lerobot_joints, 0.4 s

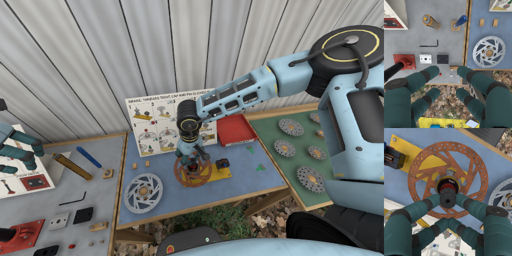R joints 116 24 -124 115 -76 61 144, 387 -63 928, 0 0 -100, -44 90 0, 15, tips 19 -15 130, 19 16 130, -19 5 126, -19 -5 126. L joints 148 82 -127 119 -73 105 -53, 369 352 1099, 0 0 -100, 0 -100 0, 24, tips 19 20 131, 19 -20 131, -19 -20 131, -19 20 131. Torso joints 705. Base. Camera 130 -15 1402, 64 -14 -76, -21 -98 0
{"right_j1.pos": 115.5, "right_j2.pos": 23.6, "right_j3.pos": -123.6, "right_j4.pos": 114.5, "right_j5.pos": -76.1, "right_j6.pos": 60.9, "right_j7.pos": 144.0, "right_grip.pos": 13, "right_thumb_x.pos": 18.7, "right_thumb_y.pos": -15.3, "right_thumb_z.pos": 130.3, "right_index_x.pos": 18.6, "right_index_y.pos": 15.5, "right_index_z.pos": 130.4, "right_middle_x.pos": -18.6, "right_middle_y.pos": 5.1, "right_middle_z.pos": 126.2, "right_ring_x.pos": -18.6, "right_ring_y.pos": -5.1, "right_ring_z.pos": 126.1, "left_j1.pos": 148.4, "left_j2.pos": 82.0, "left_j3.pos": -127.2, "left_j4.pos": 119.2, "left_j5.pos": -73.5, "left_j6.pos": 104.6, "left_j7.pos": -53.2, "left_grip.pos": 21, "left_thumb_x.pos": 18.6, "left_thumb_y.pos": 20.0, "left_thumb_z.pos": 131.3, "left_index_x.pos": 18.6, "left_index_y.pos": -19.7, "left_index_z.pos": 131.3, "left_middle_x.pos": -18.6, "left_middle_y.pos": -19.7, "left_middle_z.pos": 131.3, "left_ring_x.pos": -18.6, "left_ring_y.pos": 19.7, "left_ring_z.pos": 131.3, "t1.pos": 705.0, "forward.pos": 0.0, "left.pos": 0.0, "turn_left.pos": 0.0}

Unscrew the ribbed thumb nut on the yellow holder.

{"right_j1.pos": 112.8, "right_j2.pos": 23.7, "right_j3.pos": -119.7, "right_j4.pos": 115.9, "right_j5.pos": -78.6, "right_j6.pos": 63.7, "right_j7.pos": 96.3, "right_grip.pos": 0, "right_thumb_x.pos": 18.6, "right_thumb_y.pos": 7.5, "right_thumb_z.pos": 118.5, "right_index_x.pos": 18.6, "right_index_y.pos": -17.7, "right_index_z.pos": 110.3, "right_middle_x.pos": -18.6, "right_middle_y.pos": -16.2, "right_middle_z.pos": 112.6, "right_ring_x.pos": -18.6, "right_ring_y.pos": 16.2, "right_ring_z.pos": 112.6, "left_j1.pos": 148.5, "left_j2.pos": 82.0, "left_j3.pos": -127.1, "left_j4.pos": 119.2, "left_j5.pos": -73.4, "left_j6.pos": 104.8, "left_j7.pos": -53.2, "left_grip.pos": 21, "left_thumb_x.pos": 18.6, "left_thumb_y.pos": 20.1, "left_thumb_z.pos": 130.8, "left_index_x.pos": 18.6, "left_index_y.pos": -20.1, "left_index_z.pos": 131.5, "left_middle_x.pos": -18.6, "left_middle_y.pos": -20.1, "left_middle_z.pos": 131.5, "left_ring_x.pos": -18.6, "left_ring_y.pos": 20.1, "left_ring_z.pos": 131.5, "t1.pos": 704.0, "forward.pos": 0.0, "left.pos": -0.1, "turn_left.pos": 0.0}
